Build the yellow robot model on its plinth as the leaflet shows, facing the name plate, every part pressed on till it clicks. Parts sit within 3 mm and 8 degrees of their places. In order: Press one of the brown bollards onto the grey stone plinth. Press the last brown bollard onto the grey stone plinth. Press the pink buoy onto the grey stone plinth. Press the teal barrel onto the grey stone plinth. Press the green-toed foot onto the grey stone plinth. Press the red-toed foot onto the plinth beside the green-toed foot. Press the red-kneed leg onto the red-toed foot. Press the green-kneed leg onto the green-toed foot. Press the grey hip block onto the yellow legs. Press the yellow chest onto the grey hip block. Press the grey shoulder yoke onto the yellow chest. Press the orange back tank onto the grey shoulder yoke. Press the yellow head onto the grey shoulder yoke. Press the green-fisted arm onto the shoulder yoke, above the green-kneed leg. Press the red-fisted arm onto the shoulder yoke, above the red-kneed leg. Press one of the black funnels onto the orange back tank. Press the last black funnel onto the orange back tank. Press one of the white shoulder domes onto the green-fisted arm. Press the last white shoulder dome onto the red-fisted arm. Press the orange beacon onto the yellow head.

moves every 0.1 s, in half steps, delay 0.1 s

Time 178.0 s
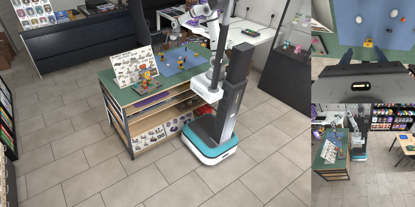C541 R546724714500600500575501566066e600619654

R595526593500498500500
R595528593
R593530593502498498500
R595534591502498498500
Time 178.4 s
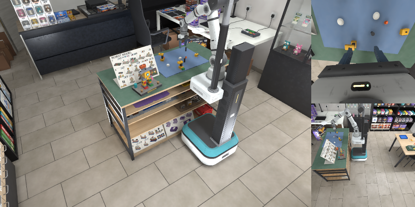C541 R565730732499600499575501567066e604621663

R593536591
R593540593502498500500
R591544591
R589550589502498498500
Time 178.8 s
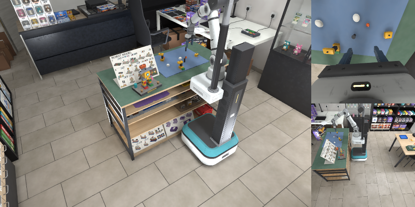C541 R584737750499600500574501568066e609626675

R587556587500498498500
R578564580
R566568568502498500500
R547566549
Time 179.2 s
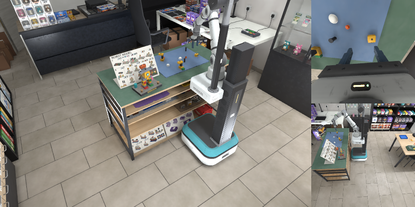C541 R601748766500600499573501568066e614634690

R528558530
R513544517
hold
hold
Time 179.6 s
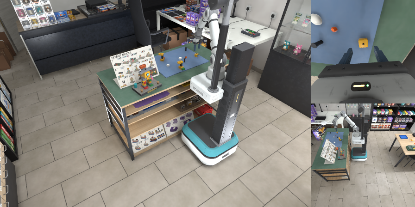C541 R607759771500600500572500569066e616642699

hold
hold
R500524500500500500490
R500548498500498500500
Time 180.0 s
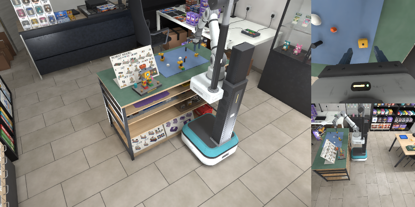C541 R607760771500600501572500569063e616643700

R500570498
R500574500
R500566500500500500500
R500550500
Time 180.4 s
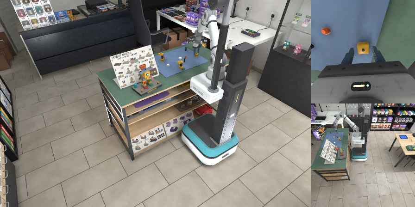C541 R607774771500600500572500570056e615650706

R500526500
hold
hold
hold
hold
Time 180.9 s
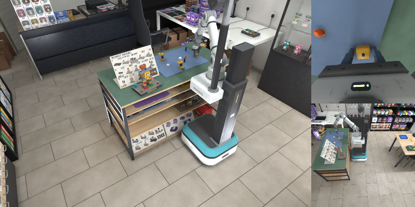C541 R607778771500600500572500570056e615652708

R500500500500500500460
R500500500500500500460
R500500500500500500460
R500498500500500500460
R500498500500500500460
